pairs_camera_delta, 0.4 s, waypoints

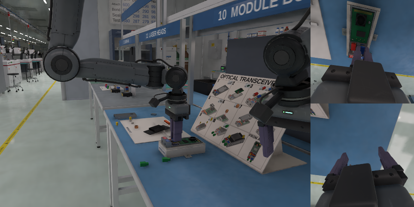R 275 105 444, 23 92 33, 62 12 -77, 94. L 73 116 795, 1 98 22, 31 21 -93, 13. Base. Camera 341, 0 -98 -21

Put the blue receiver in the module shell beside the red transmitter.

R: position x=-1 y=+1 z=+0 | L: position x=-2 y=+8 z=+2 rotation rx=-0.1 ry=-0.6 rz=-0.2 grip=-13 | base forward=+0 left=+0 turn_left=+0.0
